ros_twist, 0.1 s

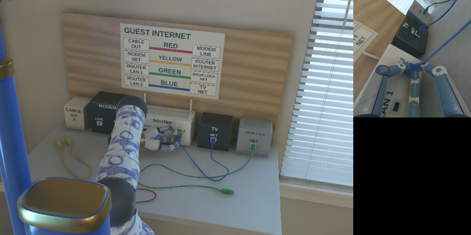R 710 -58 48, 53 -84 -12, -12 7 -99, 7, tips 0 -15 146, 10 7 144, -1 8 143. Base. Camera -609 -237 848, 87 12 -47, 16 -99 4

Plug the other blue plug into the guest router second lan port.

twist: {linear: {x: -0.031, y: 0.004, z: 0.000}, angular: {x: 0.00, y: 0.00, z: 0.00}}
gripper: {position: 0.021}
thumb: {thumb_x: 0.000, thumb_y: 0.000, thumb_z: 0.000}
index: {index_x: 0.000, index_y: 0.000, index_z: 0.000}
middle: {middle_x: 0.000, middle_y: 0.000, middle_z: 0.000}
cmd_vel: {linear: {x: 0.000, y: 0.000}, angular: {z: 0.00}}
